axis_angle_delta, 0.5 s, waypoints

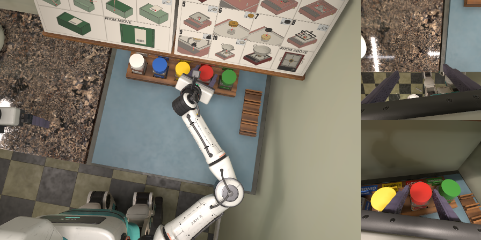R 676 -427 131, 64 -33 -69, -45 -89 1, 69. L 440 175 279, 0 0 -100, 0 -100 0, 128. Base. Camera 332 -328 1158, 15 0 -99, 2 -100 1

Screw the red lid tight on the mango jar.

right position: 0.0 0.1 0.0; rotation: 0.01 0.01 1.00 37.8
left position: 0.0 0.0 0.0; rotation: 0.83 -0.55 -0.07 0.1
base: 0.0 0.0 0.0
